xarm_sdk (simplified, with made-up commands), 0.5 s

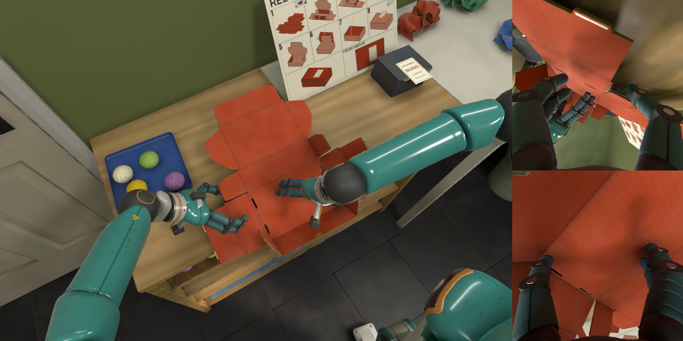R 473 65 819, 35 2 -94, 53 82 22, 126, tips 0 -75 146, 12 74 146, -12 72 147. L 512 259 842, 4 -70 -71, 98 17 -11, 83, tips 0 51 145, 12 -50 147, -12 -49 147. Base. Camera 217 269 1531, 46 -13 -88, -36 -93 -5
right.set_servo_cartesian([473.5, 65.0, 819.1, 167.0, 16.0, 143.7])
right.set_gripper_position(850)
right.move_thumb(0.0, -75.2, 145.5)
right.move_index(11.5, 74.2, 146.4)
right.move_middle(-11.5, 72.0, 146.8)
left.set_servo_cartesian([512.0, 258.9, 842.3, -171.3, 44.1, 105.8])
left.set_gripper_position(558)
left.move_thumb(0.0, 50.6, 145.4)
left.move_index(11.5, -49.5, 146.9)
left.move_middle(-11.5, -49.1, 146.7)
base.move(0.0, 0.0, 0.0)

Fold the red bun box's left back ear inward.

right.set_servo_cartesian([476.0, 63.3, 805.3, 166.7, 15.8, 143.2])
right.set_gripper_position(783)
right.move_thumb(0.0, -60.7, 150.3)
right.move_index(11.5, 63.7, 150.2)
right.move_middle(-11.5, 70.6, 148.4)
left.set_servo_cartesian([504.8, 205.2, 883.7, -171.0, 44.2, 105.9])
left.set_gripper_position(561)
left.move_thumb(0.0, 50.5, 145.6)
left.move_index(11.5, -49.9, 146.9)
left.move_middle(-11.5, -49.7, 146.7)
